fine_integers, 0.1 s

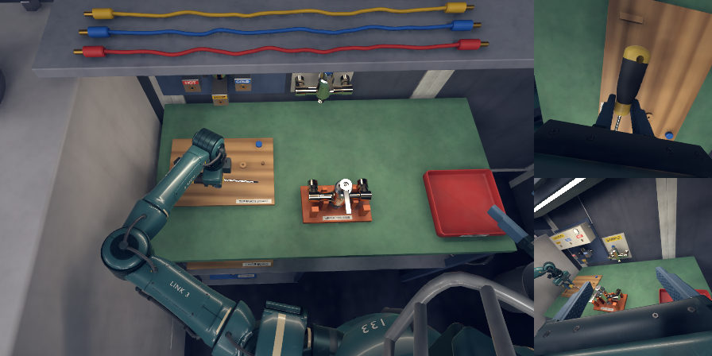R 393 -201 386, 79 54 -29, 53 -84 -12, 110. L 451 450 92, 0 2 -100, 99 15 0, 27. Base. Camera 88 240 994, 40 7 -91, 19 -98 1
39259,-20109,38582,-21694,-5287,-15430,11000,45086,45019,9178,-20449,-23707,-167,2663,0,0,0

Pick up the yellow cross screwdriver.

39255,-20166,38576,-21694,-5279,-15432,11000,44785,43261,10775,-22875,-20754,-875,0,1,0,-2
